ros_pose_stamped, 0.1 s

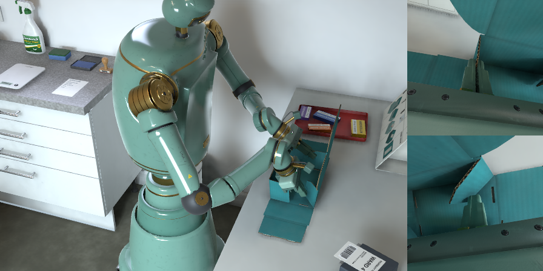R 508 -65 34, 43 25 -87, 7 -97 -25, 0. L 507 117 63, 86 -2 -51, -4 -100 -2, 2. Base. Camera 666 -1429 1153, -29 78 -55, 94 33 -2
right_pose: {position: {x: 0.5079, y: -0.0649, z: 0.0342}, orientation: {x: -0.966, y: -0.007, z: -0.225, w: 0.129}}
right_gripper: {position: 0.0000}
left_pose: {position: {x: 0.5067, y: 0.1167, z: 0.0630}, orientation: {x: 0.869, y: -0.020, z: 0.494, w: 0.002}}
left_gripper: {position: 0.0022}
base: {forward: 0.0000, left: 0.0000, turn_left: 0.000}

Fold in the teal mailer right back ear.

right_pose: {position: {x: 0.5223, y: -0.0426, z: 0.0360}, orientation: {x: -0.971, y: 0.008, z: -0.232, w: 0.061}}
right_gripper: {position: 0.0003}
left_pose: {position: {x: 0.5087, y: 0.1173, z: 0.0559}, orientation: {x: 0.871, y: -0.021, z: 0.490, w: -0.001}}
left_gripper: {position: 0.0000}
